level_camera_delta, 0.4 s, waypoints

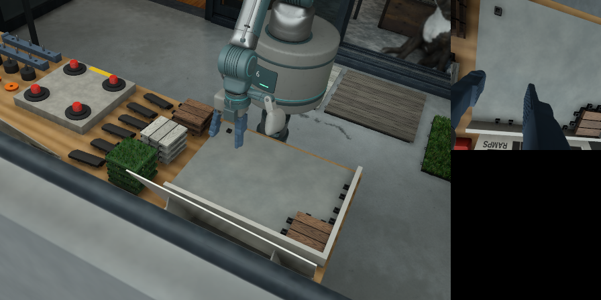R 101 801 889, 10 99 -4, 85 -10 -52, 66. Base. Camera 919, 6 68 73, 100 -8 0

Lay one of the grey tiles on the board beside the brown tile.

R366489597500503502500
